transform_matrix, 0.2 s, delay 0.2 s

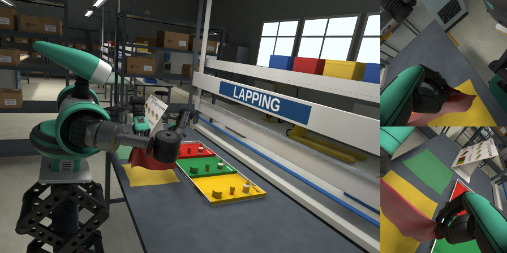R 475 9 1021, 0 0 -100, -1 100 0, 0, tips 15 41 123, 24 53 125, 6 52 124, -10 43 56, -22 42 51. L 295 15 1027, 1 0 -100, 1 100 0, 0, tips 18 -53 119, 24 -65 125, 5 -59 123, -10 -43 56, -22 -41 51. Base. Camera -30 -1166 1491, 44 86 -27, 90 -42 11
right matrix: -1.000 -0.007 -0.003 0.475 -0.007 1.000 -0.005 0.009 0.003 -0.005 -1.000 1.021; gripper: 0.000; thumb: 0.015 0.041 0.123; index: 0.024 0.053 0.125; middle: 0.006 0.052 0.124; ring: -0.010 0.043 0.056; little: -0.022 0.042 0.051
left matrix: -1.000 0.011 0.005 0.295 0.011 1.000 0.001 0.015 -0.005 0.001 -1.000 1.027; gripper: 0.000; thumb: 0.018 -0.053 0.119; index: 0.024 -0.065 0.125; middle: 0.005 -0.059 0.123; ring: -0.010 -0.043 0.056; little: -0.022 -0.041 0.051
base: 0.000 0.000 0.000

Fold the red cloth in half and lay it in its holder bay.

right matrix: -1.000 -0.007 -0.003 0.476 -0.007 1.000 -0.005 0.008 0.004 -0.005 -1.000 1.021; thumb: 0.017 0.053 0.118; index: 0.022 0.046 0.122; middle: 0.005 0.046 0.121; ring: -0.010 0.042 0.057; little: -0.021 0.042 0.051
left matrix: -1.000 0.011 0.004 0.296 0.011 1.000 0.001 0.014 -0.004 0.001 -1.000 1.027; thumb: 0.019 -0.068 0.111; index: 0.021 -0.048 0.119; middle: 0.006 -0.051 0.119; ring: -0.011 -0.043 0.056; little: -0.021 -0.041 0.051
base: 0.007 0.106 0.005
